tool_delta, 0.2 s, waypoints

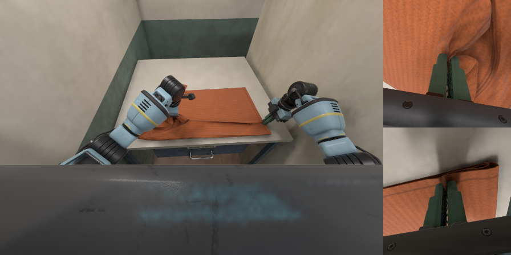R 383 537 420, -25 97 2, 6 3 -100, 4. L -97 505 450, -14 95 26, 4 27 -96, 4. Base. Head 0 54. Camera 715, 0 81 58, 100 0 0

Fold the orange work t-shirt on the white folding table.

R500500500505498499498 L497504492510493493498 B500500500 E500500
